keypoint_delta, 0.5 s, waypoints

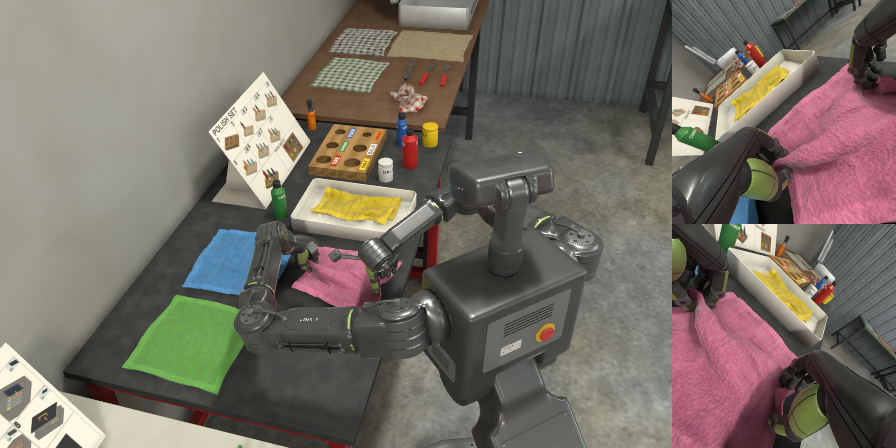R 37 1185 1263, 2 100 3, 16 -4 99, 41, tips 15 18 124, 21 75 126, 4 74 125, -12 76 122, -27 78 109. L -150 1191 1333, 5 100 -1, -46 1 -89, 0, tips 18 -47 121, 22 -62 125, 4 -60 123, -13 -58 122, -28 -60 109. Base. Camera 1206, -4 61 79, 100 6 0

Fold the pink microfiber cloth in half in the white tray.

R500506500499501495500501504t500500500i500500500m501502500r500500500l500500500 L500505499499501498499501498t502478488i498518493m500503499r500500500l500500500 B500500500
